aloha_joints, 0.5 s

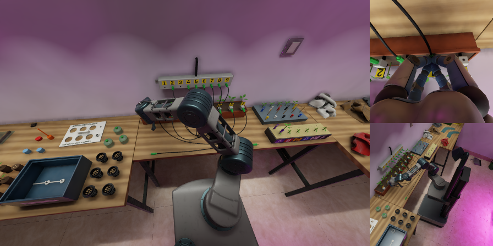R joints 30 -91 37 86 42 34 -8, 610 245 127, 59 -9 -81, 66 63 41, 0, tips 0 -12 160, 14 0 160, 0 7 157, -8 0 158. Torso joints 536. Base. Head -8 50. Camera 15 152 723, 64 -9 -76, -14 -99 0
[0.528, -1.585, 0.650, 1.501, 0.727, 0.593, -0.135, 0.00, 0.000, -0.012, 0.160, 0.014, 0.000, 0.160, 0.000, 0.007, 0.157, -0.008, 0.000, 0.158, 0.536, 0.000, 0.000, 0.000, -0.141, 0.872]

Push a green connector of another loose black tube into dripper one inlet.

[0.525, -1.584, 0.652, 1.501, 0.731, 0.591, -0.139, 0.00, 0.000, 0.033, 0.120, -0.043, 0.000, 0.097, 0.000, -0.042, 0.100, 0.045, 0.000, 0.097, 0.536, 0.000, 0.000, -0.001, -0.141, 0.871]
